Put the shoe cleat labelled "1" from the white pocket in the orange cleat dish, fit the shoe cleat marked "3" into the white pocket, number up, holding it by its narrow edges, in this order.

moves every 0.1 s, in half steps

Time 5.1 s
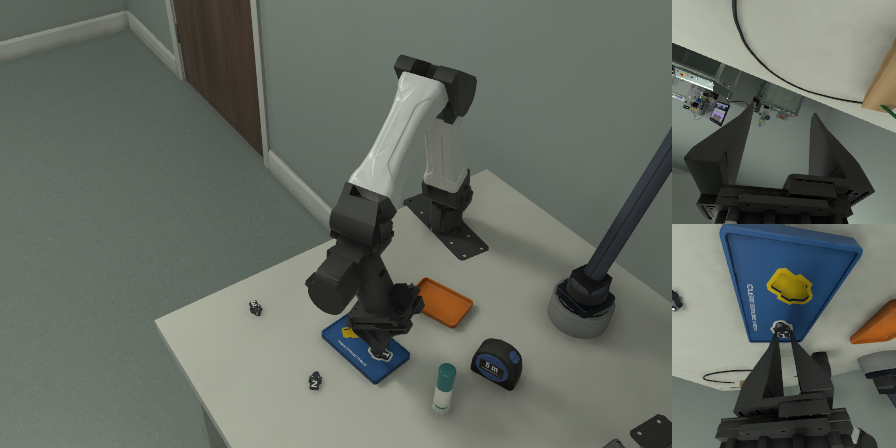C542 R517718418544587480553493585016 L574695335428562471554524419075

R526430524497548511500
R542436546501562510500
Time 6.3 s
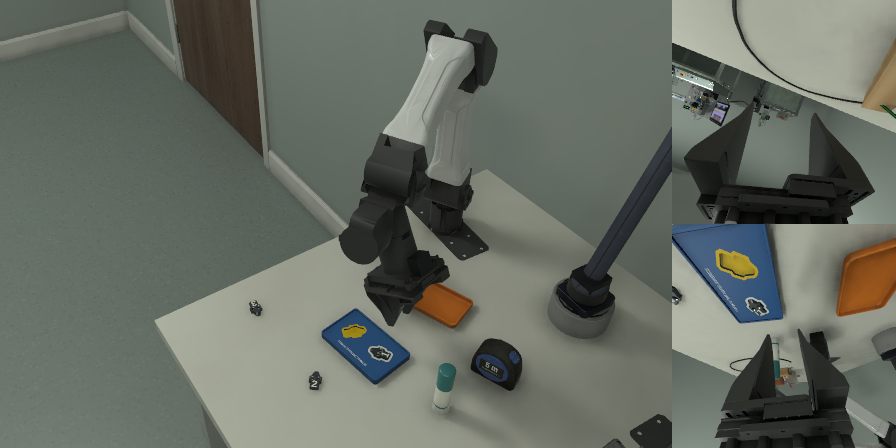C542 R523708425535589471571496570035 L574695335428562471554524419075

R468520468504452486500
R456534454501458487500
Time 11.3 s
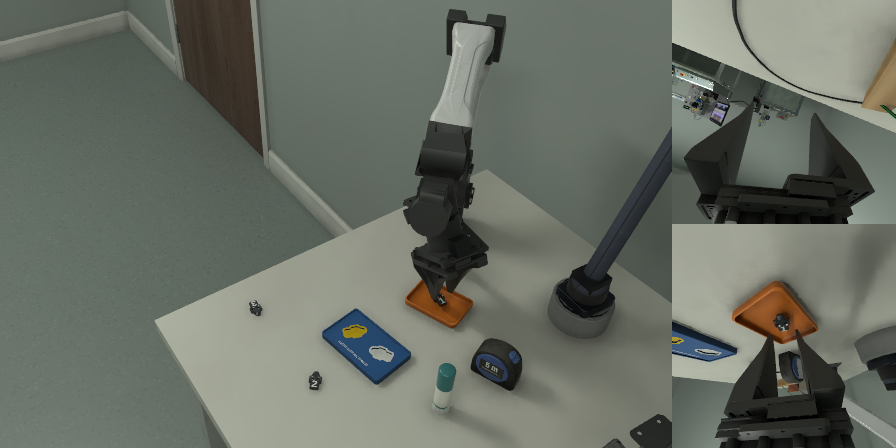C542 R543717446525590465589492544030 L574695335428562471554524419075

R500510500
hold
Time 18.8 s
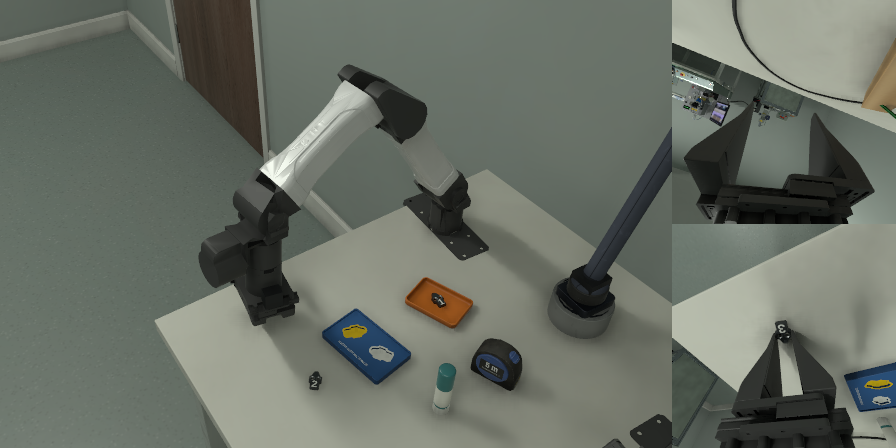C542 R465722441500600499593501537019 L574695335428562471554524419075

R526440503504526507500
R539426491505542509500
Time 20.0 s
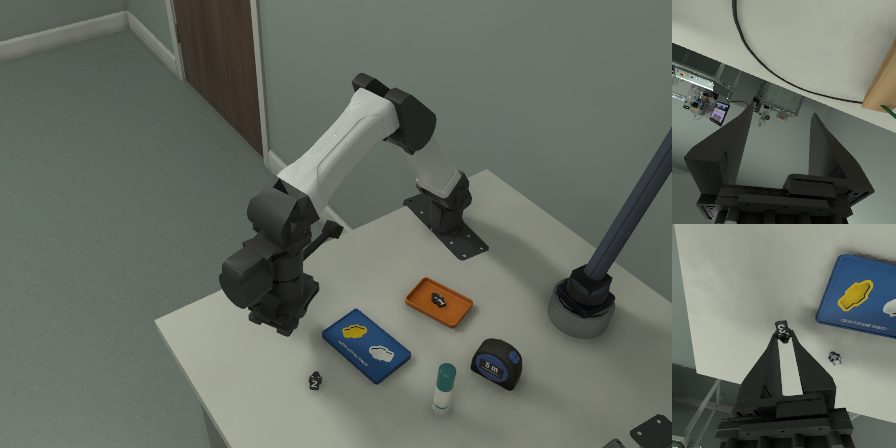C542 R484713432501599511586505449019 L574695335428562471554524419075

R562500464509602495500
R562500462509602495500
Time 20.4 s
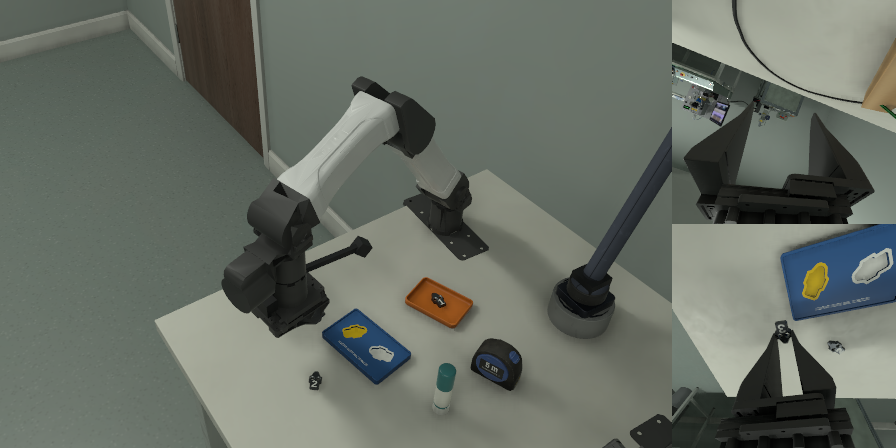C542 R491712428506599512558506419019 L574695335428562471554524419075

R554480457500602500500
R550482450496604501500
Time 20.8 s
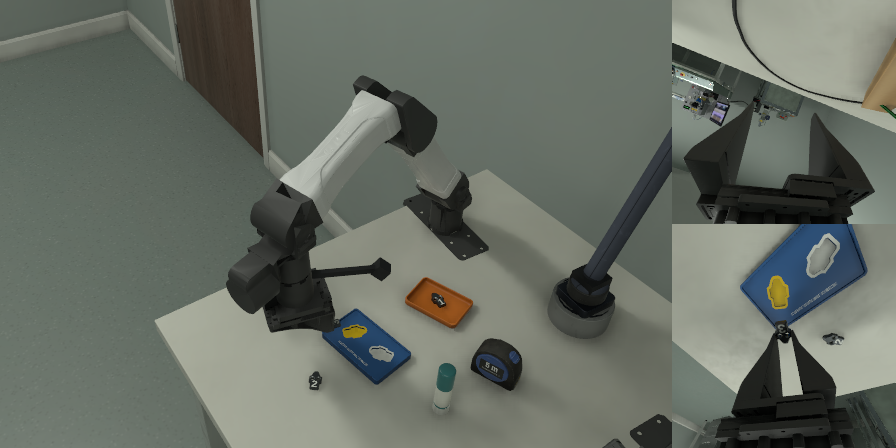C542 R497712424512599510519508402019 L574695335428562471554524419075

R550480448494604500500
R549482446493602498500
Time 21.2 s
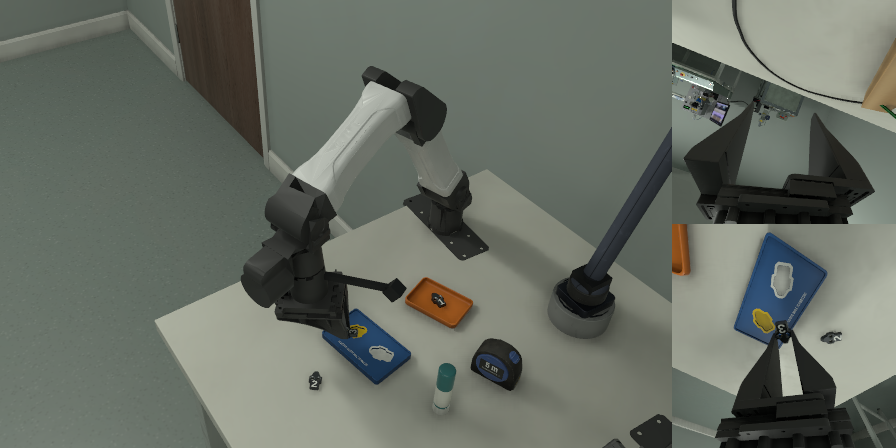C542 R503712420516599505478509403019 L574695335428562471554524419075

R560490456493578498500
R566492460494562500500
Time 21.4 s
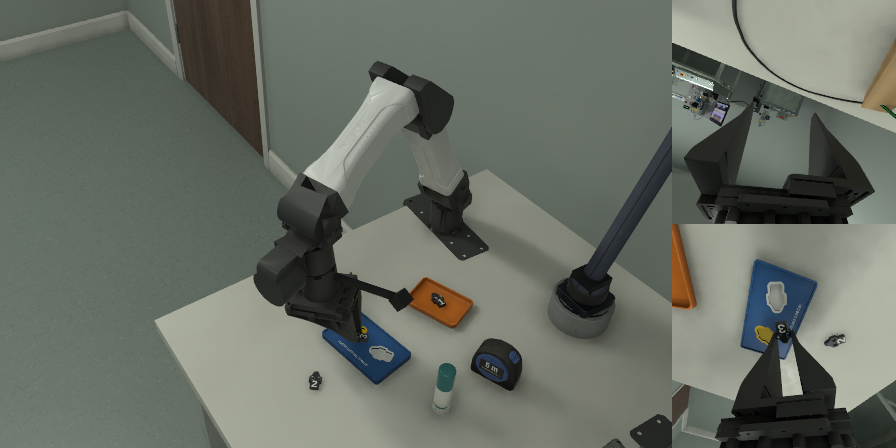C542 R508713419517598503463510408019 L574695335428562471554524419075

R564494463494542500500
R561502466496526499500
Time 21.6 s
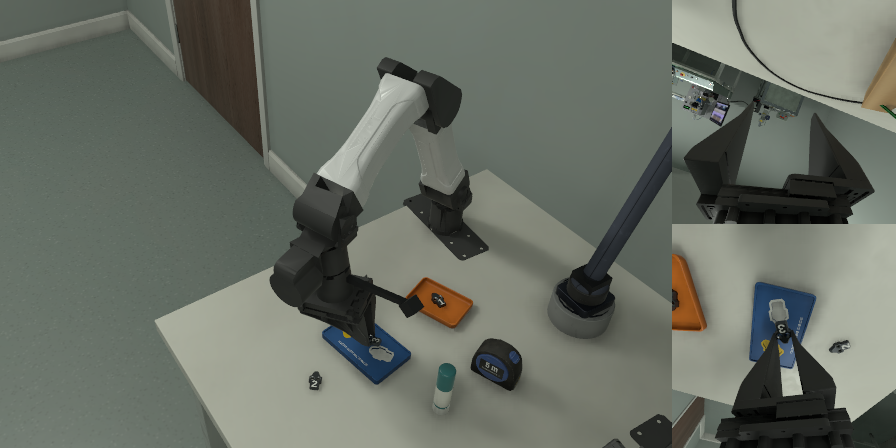C542 R513713417518598502455510411019 L574695335428562471554524419075

R553518474499516496500
R541536484504510493500
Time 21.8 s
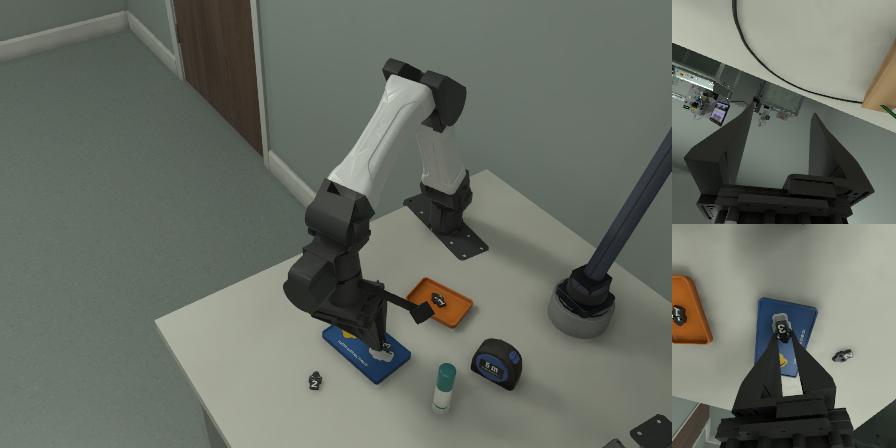C542 R516714416518598502453511413019 L574695335428562471554524419075

R527534492
hold
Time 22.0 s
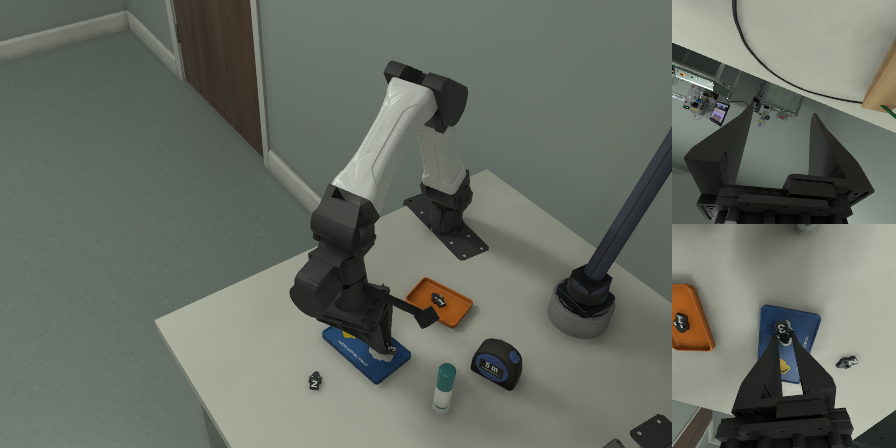C542 R518715416519598503452512413019 L574695335428562471554524419075

R512522497503504495500
hold
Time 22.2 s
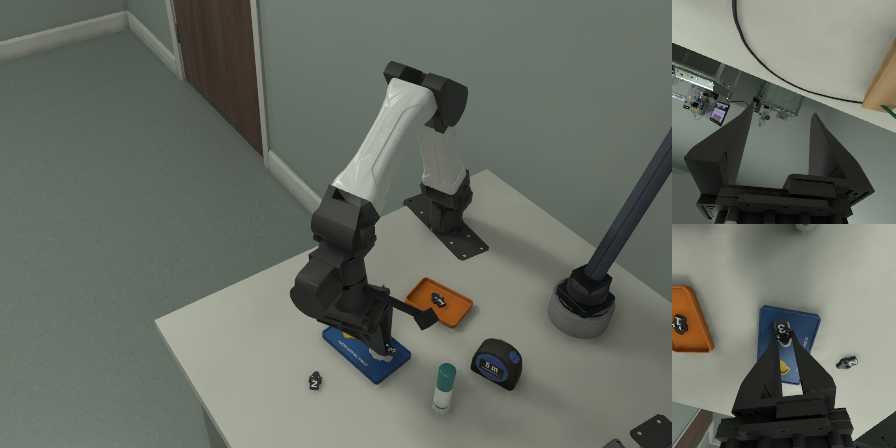C542 R518716416519598503451512413019 L574695335428562471554524419075

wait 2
R504524501504502499500
R497528503505502503500
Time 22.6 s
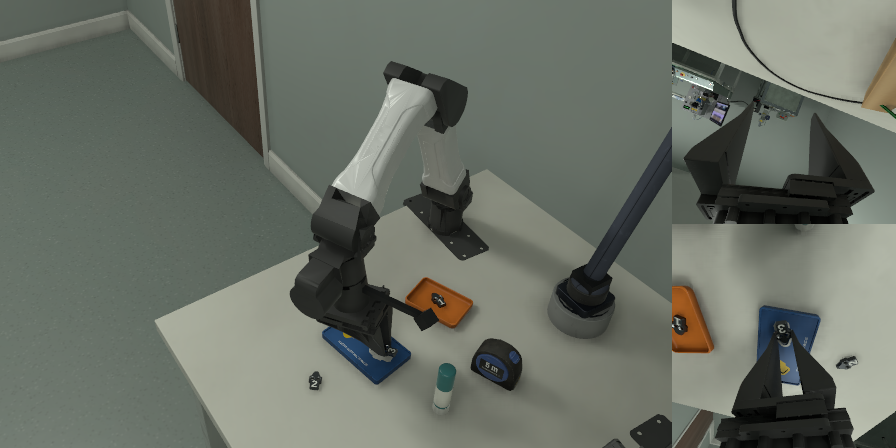C542 R517716416519598502451512414019 L574695335428562471554524419075

R495532505507502504500
R496534509
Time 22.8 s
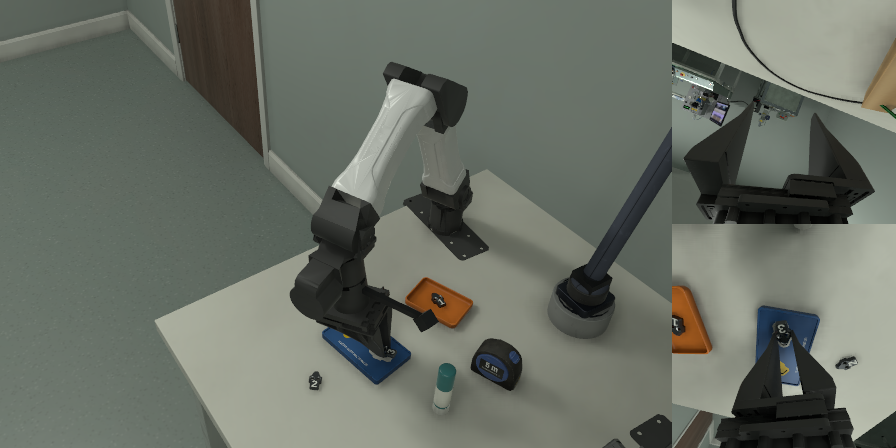C542 R517717415518598503451511414019 L574695335428562471554524419075

R501536510
R503536512511502501500
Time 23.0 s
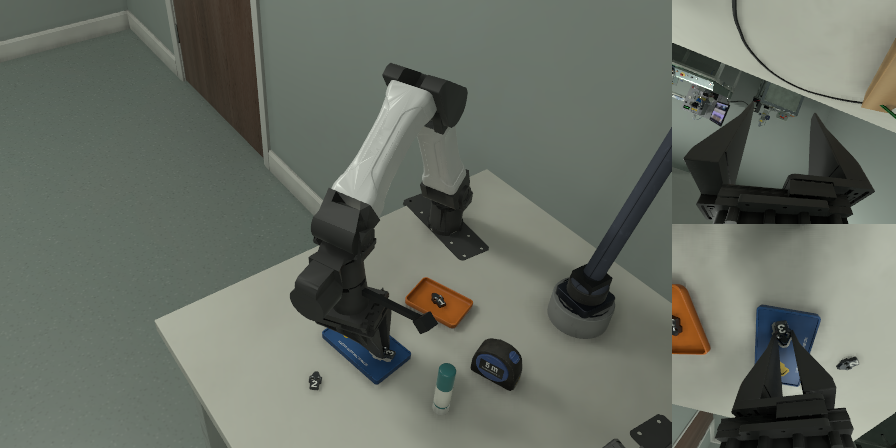C542 R517718416517598503451511414019 L574695335428562471554524419075

R505534511510502499500
R505532509
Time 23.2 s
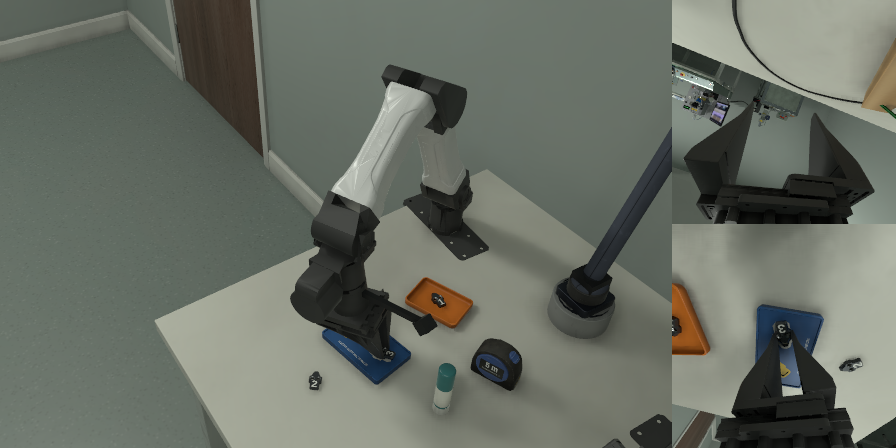C542 R517719416517598504451513414019 L574695335428562471554524419075

hold
hold
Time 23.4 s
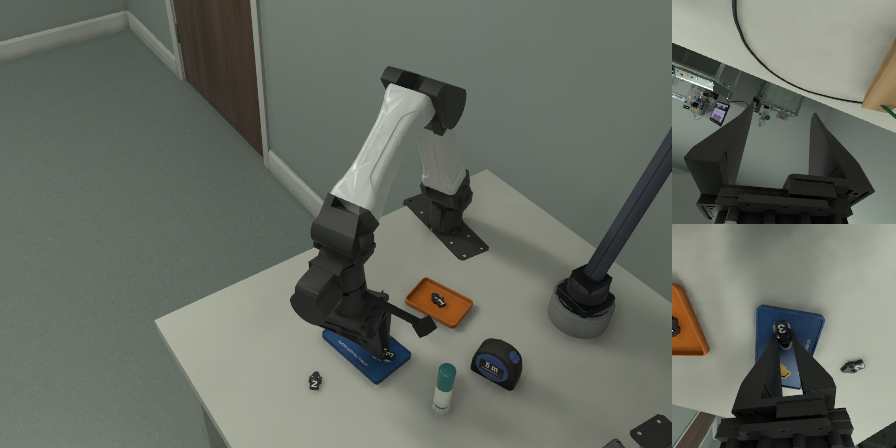C542 R517720417518598505451513414019 L574695335428562471554524419075

R505522505
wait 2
R502518508503500495500
R501514510500498492500
R498514513499498490500
R495514512
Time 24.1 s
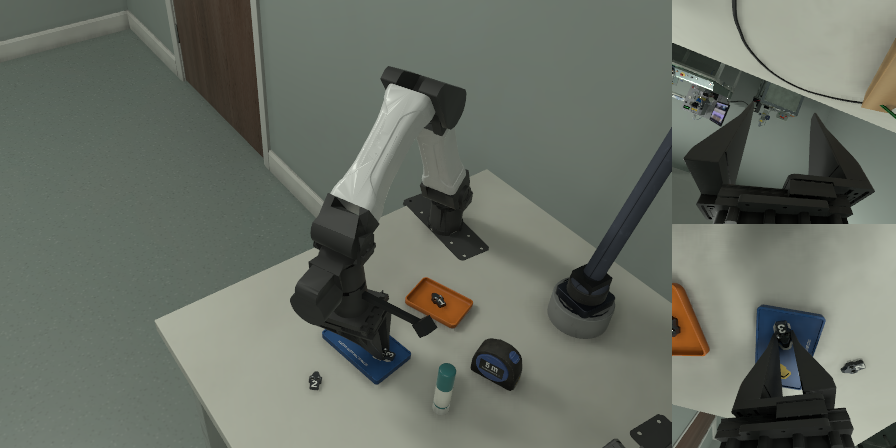C542 R517720417518598505451513414019 L574695335428562471554524419075

R489510505496498493500
R483506499495500497500
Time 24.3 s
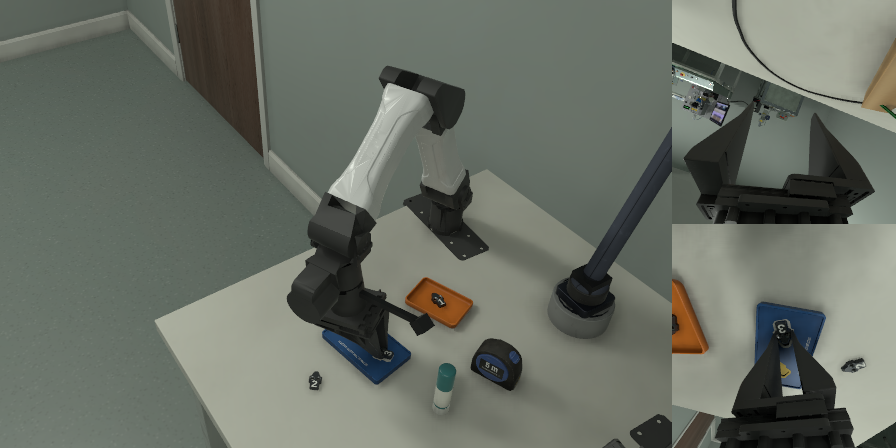C542 R516719417519598504451513414019 L574695335428562471554524419075

R475510499499502504500
R470512502503506512500
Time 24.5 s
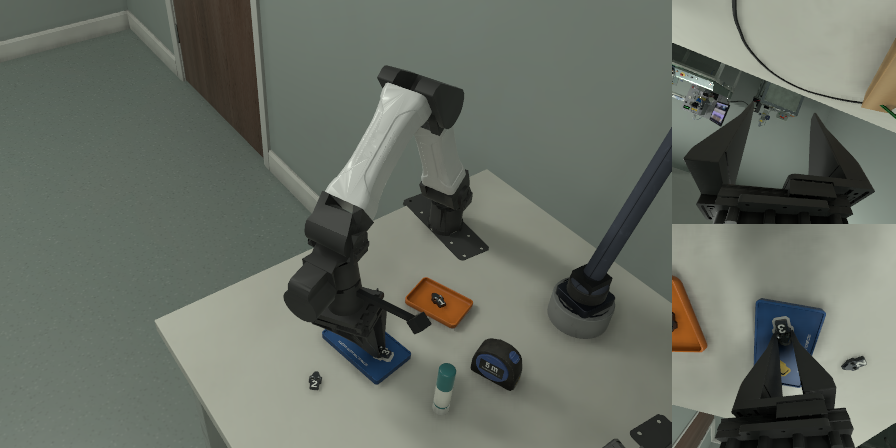C542 R515719418519598504450513414019 L574695335428562471554524419075

R476504505507506519500
R487496504507502525500
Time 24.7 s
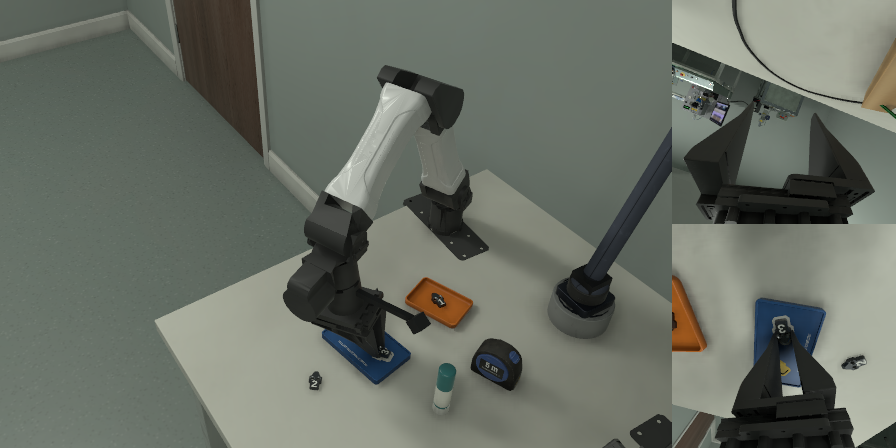C542 R515720418518598504450513414019 L574695335428562471554524419075

R496494501508500529500
R500492500508498529500
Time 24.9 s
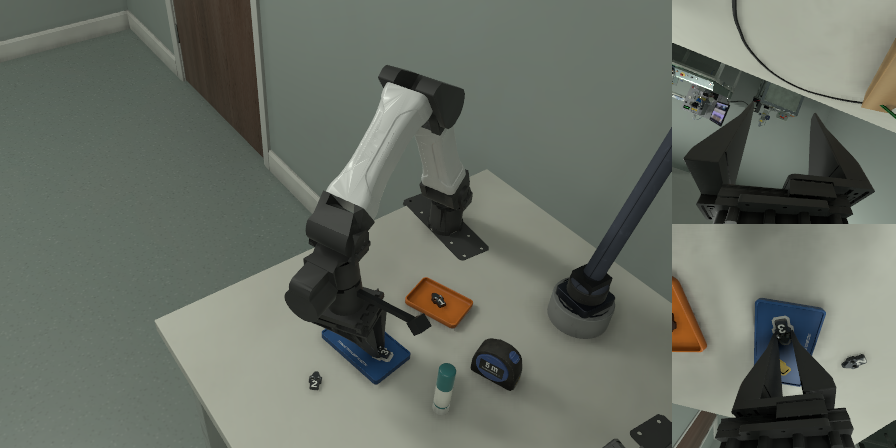C542 R515720418515599505450512414019 L574695335428562471554524419075

R502492499505498524500
R499492498
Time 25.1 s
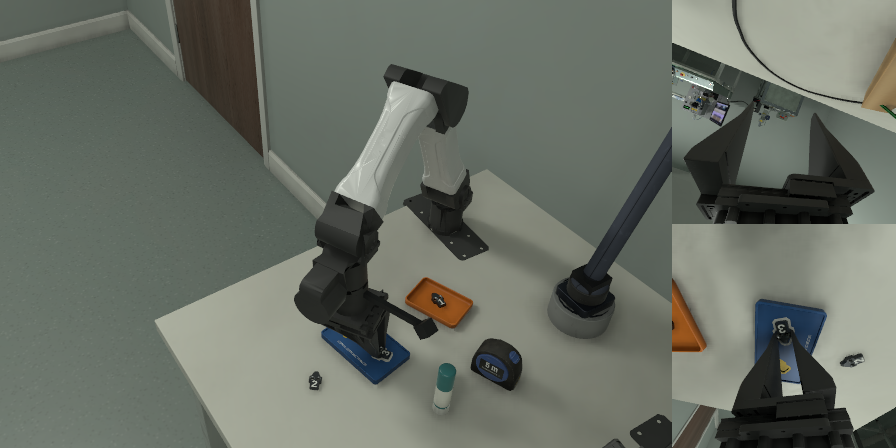C542 R515720418510599508451512414019 L574695335428562471554524419075

hold
R494492500498502509500
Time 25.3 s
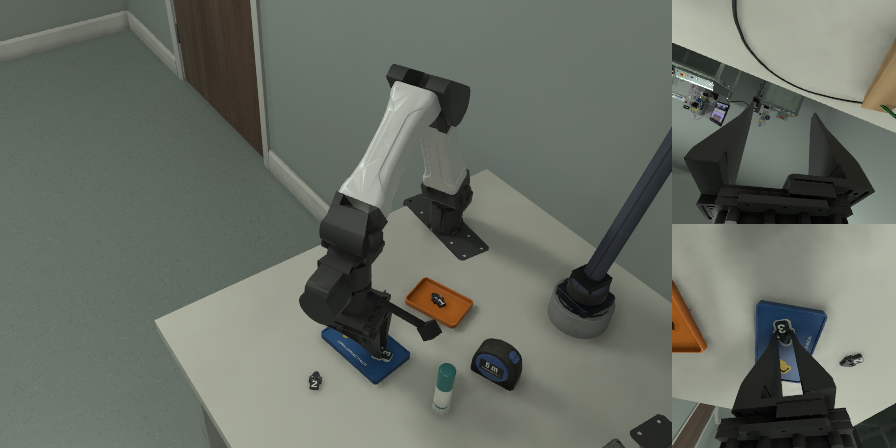C542 R515720418508599508451511414019 L574695335428562471554524419075

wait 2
R496498499499506498500
R496502499501510489500
R496502501501506487500
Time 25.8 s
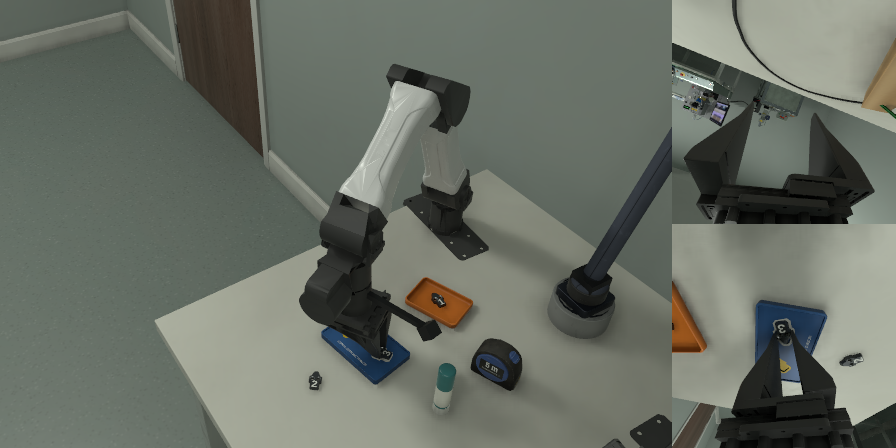C542 R515720418509599509450512414019 L574695335428562471554524419075

R496504501501502487500
R490506494498500492500
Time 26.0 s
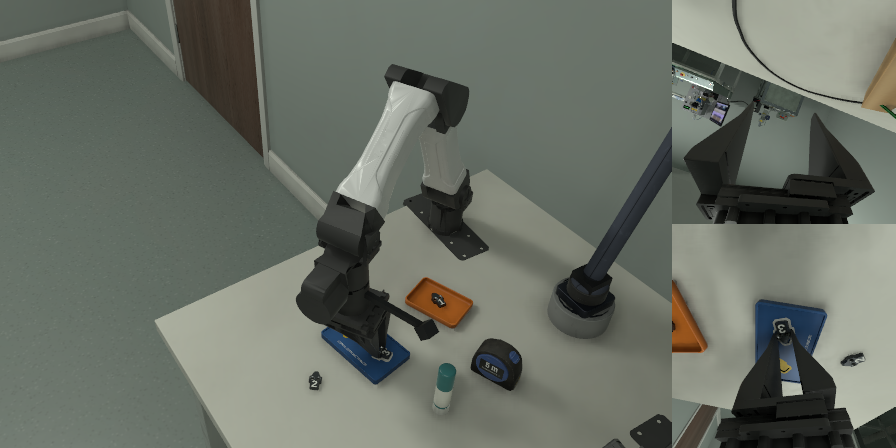C542 R515720418511599508449513415019 L574695335428562471554524419075

R485508492495498497500
R482516501501502502500
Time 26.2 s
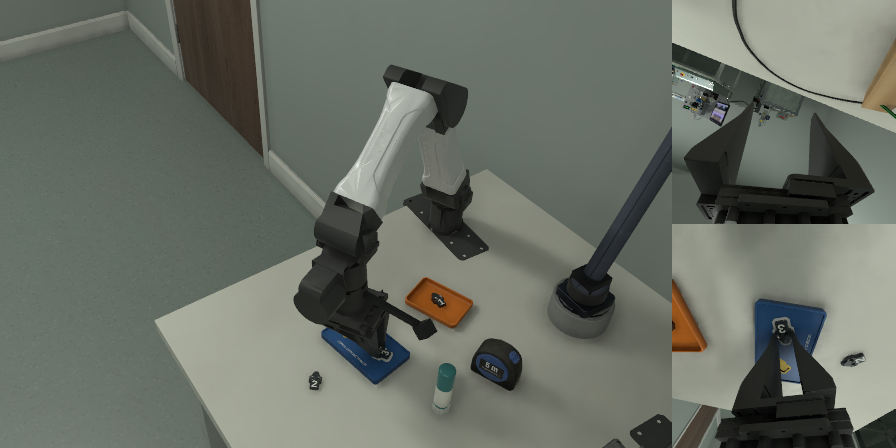C542 R515720418512599508449513415019 L574695335428562471554524419075

R480522512506504507500
R490510507505502511500
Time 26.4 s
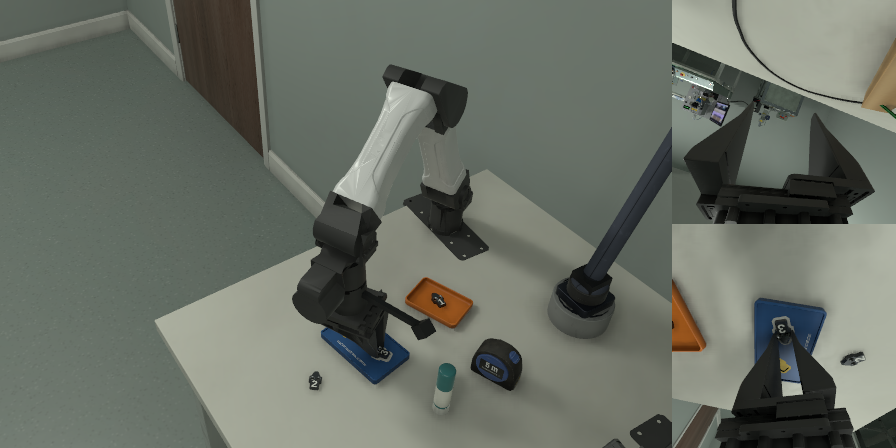C542 R514720418511599508449512415019 L574695335428562471554524419075

R498498499502500514500
R501494496500498515500
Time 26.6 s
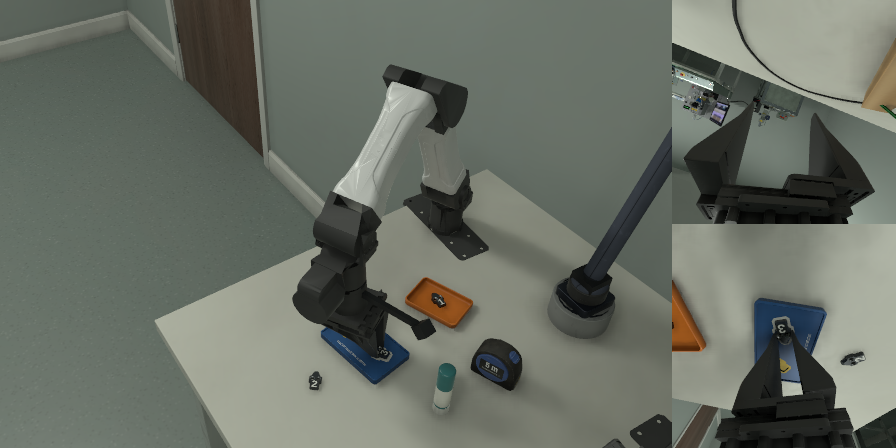C542 R514720418510599508449512415019 L574695335428562471554524419075

hold
hold
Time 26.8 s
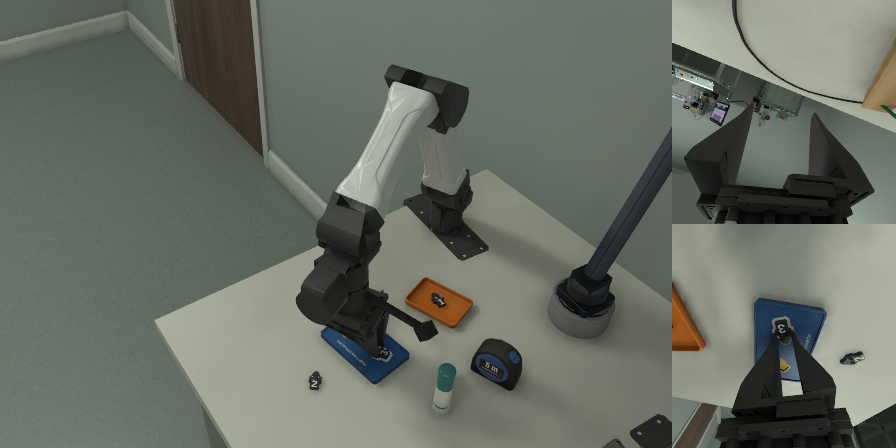C542 R515720418508599509450512414019 L574695335428562471554524419075

R497494497498500509510
R497494497498502507509
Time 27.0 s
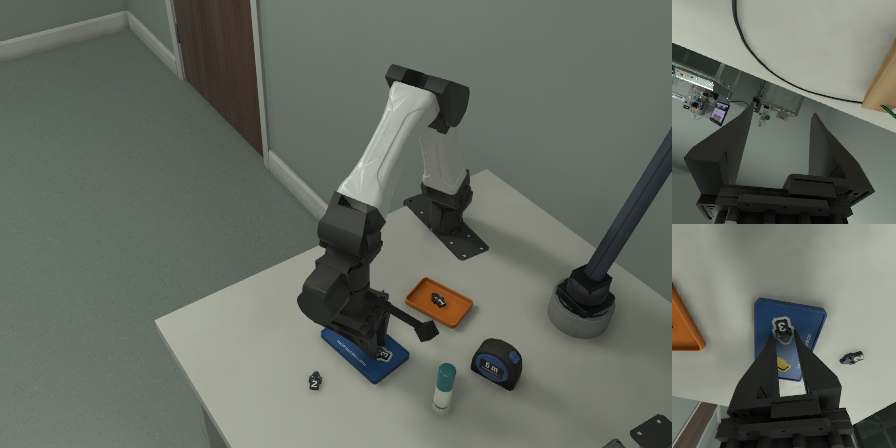C542 R514720418507599509450512414029 L574695335428562471554524419075

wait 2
R497492497
R497474497
R497454497
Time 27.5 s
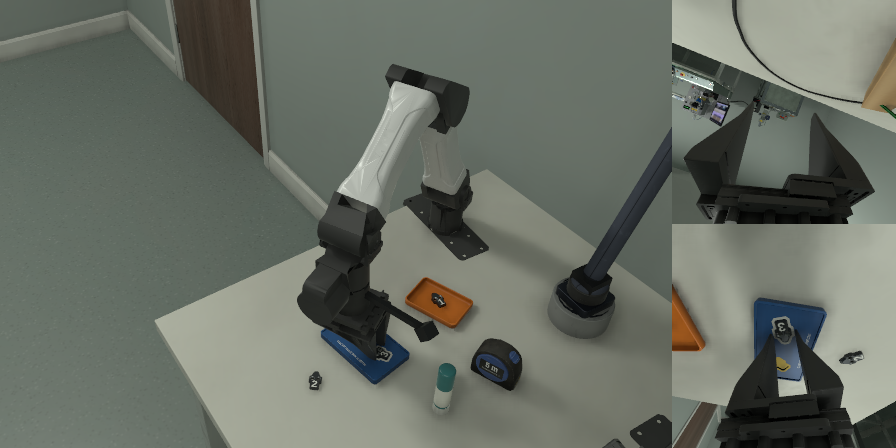C542 R514720418507599509450512414028 L574695335428562471554524419075

R499430498497502505500
R501404498495498505500
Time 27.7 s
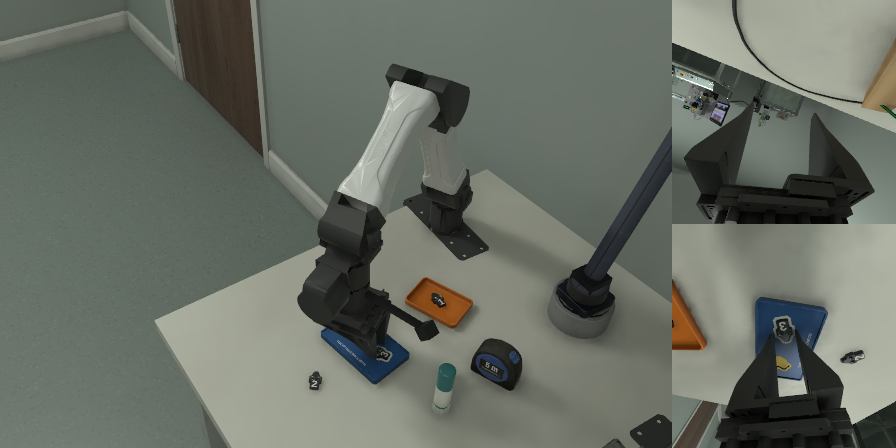C542 R515719418508599510450513415028 L574695335428562471554524419075

R505382505496482514500
R511374518500464523540
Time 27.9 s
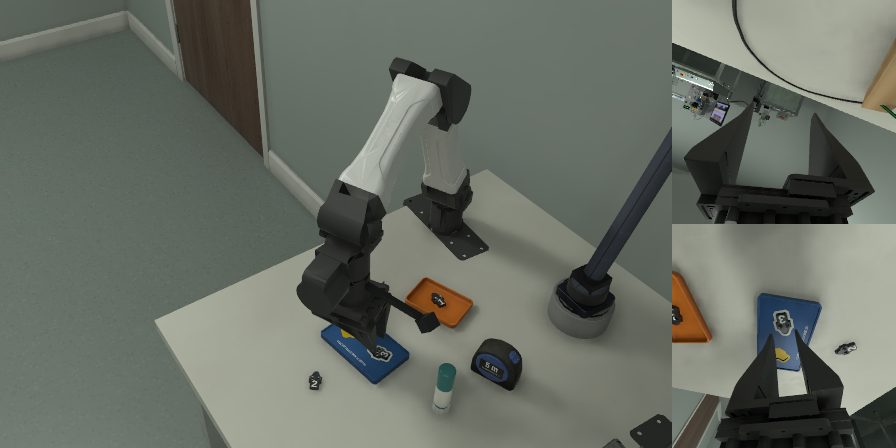C542 R514713418506599509450511414028 L574695335428562471554524419075

R523390537509448533540
R529412550515436539540
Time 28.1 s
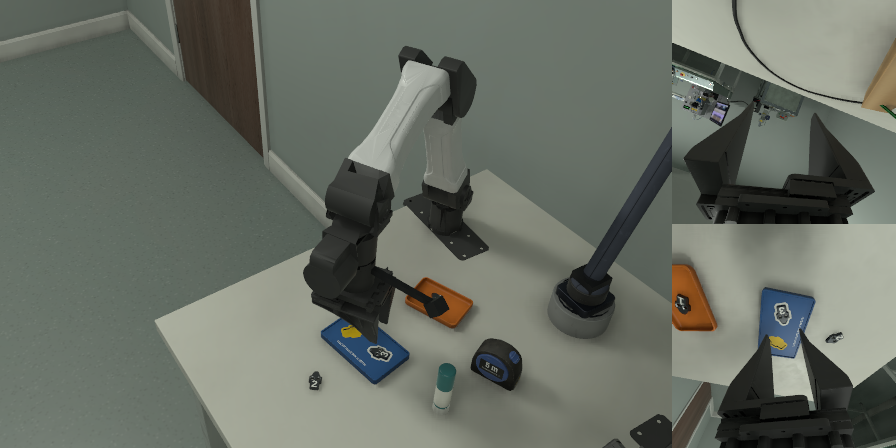C542 R515705418500600508456507410050 L574695335428562471554524419075

R524432547515432546525
R512442540510432551500
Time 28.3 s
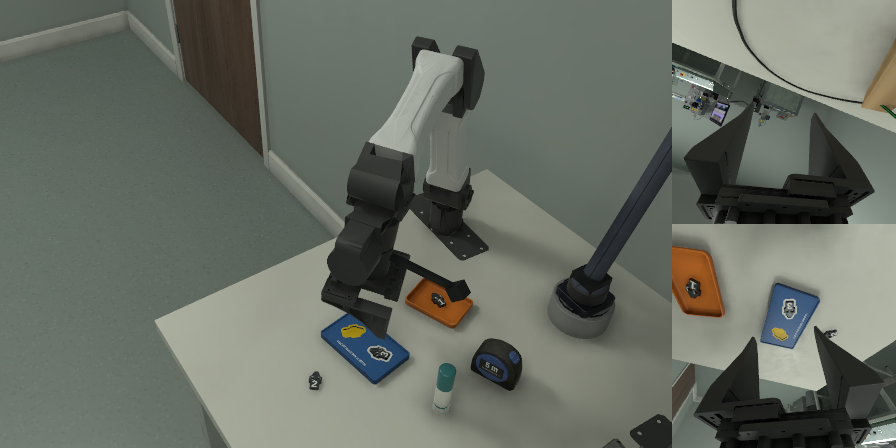C542 R517701420493599509466506406075 L574695335428562471554524419075

R504446534505434555500
R500450537503436555500
